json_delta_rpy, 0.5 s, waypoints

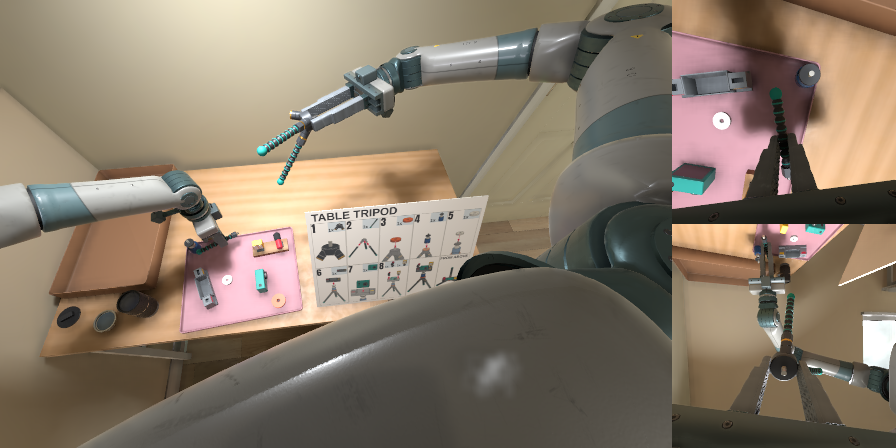R 572 -171 1223, -11 99 -12, -98 -9 18, 40. L 589 155 860, -1 1 -100, 99 13 0, 13. Base. Camera 118 -27 1612, 44 -20 -87, -40 -92 0

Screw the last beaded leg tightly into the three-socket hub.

{"right": {"position": {"x": 0.0, "y": -0.8, "z": 0.2}, "rotation": {"roll": 0.1, "pitch": 0.0, "yaw": 0.0}, "grip": 0.24}, "left": {"position": {"x": 24.5, "y": -107.5, "z": 186.6}, "rotation": {"roll": 3.7, "pitch": 7.7, "yaw": -17.9}, "grip": 0.06}, "base": {"forward": 0.2, "left": 0.0, "turn_left": 0.0}}
